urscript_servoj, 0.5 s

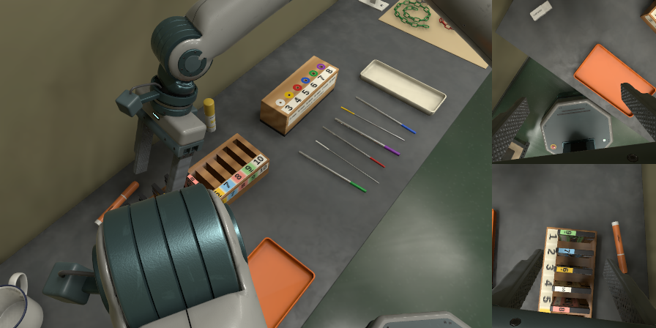R joints -54 133 37 90 122 -46 -15, 711 -366 161, 29 24 -93, 60 -80 -2, 84. L joints 103 4 -80 75 -80 103 -106, 617 -69 282, 0 0 -100, 0 -100 0, 128. Torso joints 646. Camera 584 18 754, -5 -57 -82, -100 7 1
servoj([-0.9444, 2.3189, 0.6517, 1.5662, 2.1372, -0.8004, -0.2534]) # right
rq_move(88) # right
servoj([1.7923, 0.0693, -1.4006, 1.3157, -1.4022, 1.8028, -1.8568]) # left
rq_move(0) # left
set_torso([0.646])

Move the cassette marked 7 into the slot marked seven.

servoj([-1.0255, 2.3390, 0.6956, 1.5208, 2.1440, -0.7408, -0.3222]) # right
servoj([1.7923, 0.0696, -1.4001, 1.3165, -1.4013, 1.8031, -1.8560]) # left
